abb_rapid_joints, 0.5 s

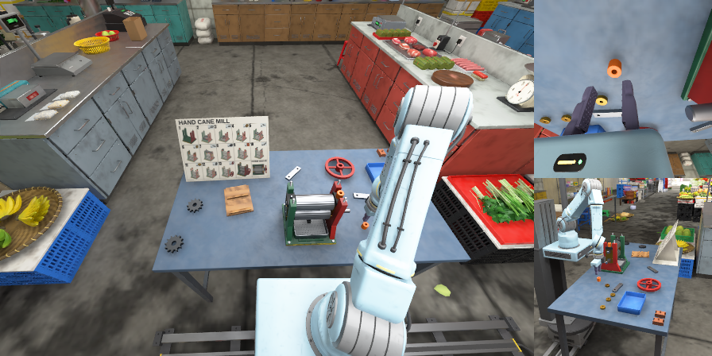R joints 20 44 -13 125 32 17 -72, 412 -211 73, -1 0 -100, -4 100 0, 38. Torso joints 595. Base. Head 0 49. Camera 18 184 779, 65 0 -76, 0 -100 0
MoveAbsJ [20.4,44.2,-13.0,124.8,32.1,17.0,-71.8], vmax, fine, tool0;
g_MoveTo 38.5;
Set_torso [594.6];
Set_base [0.0,0.0,0.0];
Set_head [-0.1,49.3];

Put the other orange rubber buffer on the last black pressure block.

MoveAbsJ [21.4,45.3,-11.8,124.6,32.9,15.5,-71.9], vmax, fine, tool0;
Set_base [-0.1,0.0,0.0];
